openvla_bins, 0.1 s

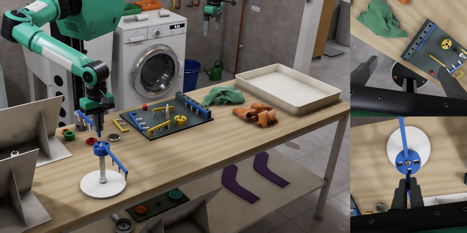R -271 39 1520, -4 88 48, -80 26 -54, 7. L 172 -405 2012, -4 88 48, -50 40 -77, 110. Base. Camera 1017, 4 -88 -48

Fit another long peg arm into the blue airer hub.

128 129 128 128 128 128 0 128 128 128 128 128 128 255 128 128 128
